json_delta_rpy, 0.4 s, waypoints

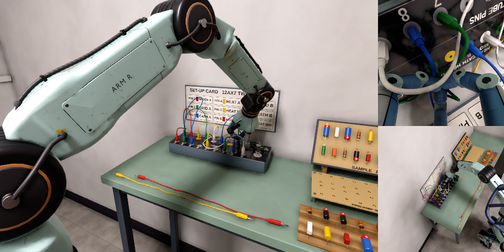R 666 21 83, 32 39 -86, 53 68 51, 0, tips 0 -8 131, 8 2 133, -7 3 133. Base. Camera -65 -344 428, 71 61 -34, 64 -76 -3

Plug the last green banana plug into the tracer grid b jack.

{"arm": {"position": {"x": -0.6, "y": -0.7, "z": 5.2}, "rotation": {"roll": 0.1, "pitch": 0.7, "yaw": 0.1}, "grip": 0.05, "thumb": {"thumb_x": 0.0, "thumb_y": -7.0, "thumb_z": 0.8}, "index": {"index_x": 3.4, "index_y": 4.4, "index_z": -1.8}, "middle": {"middle_x": -4.4, "middle_y": 3.9, "middle_z": -1.8}}, "base": {"forward": 0.1, "left": 0.0, "turn_left": 0.0}}
